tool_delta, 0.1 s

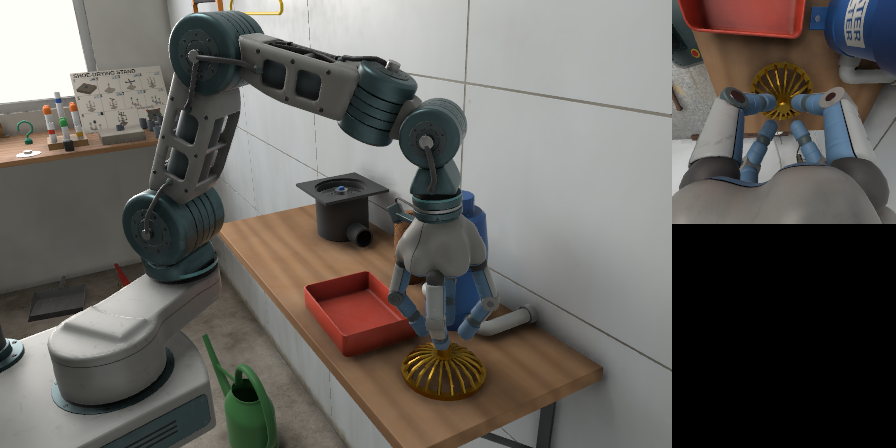R 126 406 619, 8 100 -1, 95 -8 -31, 35, tips 0 -27 157, 27 0 157, 0 27 157, -26 0 158. Base. Camera 484, -2 38 93, 100 4 0

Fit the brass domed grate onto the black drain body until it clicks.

R500501512507499500499i499500500m500500500r500500500 B500500500
